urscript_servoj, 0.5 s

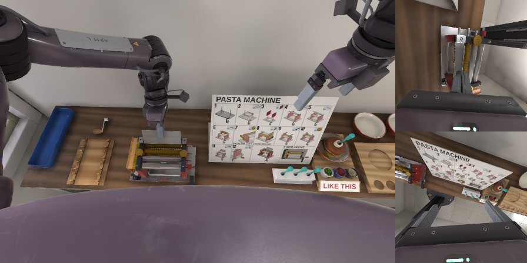R joints 156 58 -138 127 -82 31 127, 377 -278 437, 0 0 -100, 34 -94 0, 110. L joints 93 20 -123 83 -71 27 59, 415 127 175, -41 1 -91, -91 3 41, 1. Torso joints 935. Base. Head 0 63. Camera 120 -2 775, 45 0 -89, 0 -100 0
servoj([2.7171, 1.0149, -2.4028, 2.2107, -1.4363, 0.5392, 2.2136]) # right
rq_move(0) # right
servoj([1.6150, 0.3443, -2.1460, 1.4489, -1.2312, 0.4742, 1.0315]) # left
rq_move(252) # left
set_torso([0.935])
set_base([0.000, 0.000, 0.0000])
set_head([-0.0010, 1.0986])

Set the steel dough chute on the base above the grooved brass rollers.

servoj([2.7164, 1.0142, -2.4028, 2.2096, -1.4358, 0.5393, 2.2134]) # right
servoj([1.5976, 0.3362, -2.1516, 1.4302, -1.2226, 0.4705, 1.0246]) # left
rq_move(213) # left
set_base([0.000, 0.000, -0.0001])
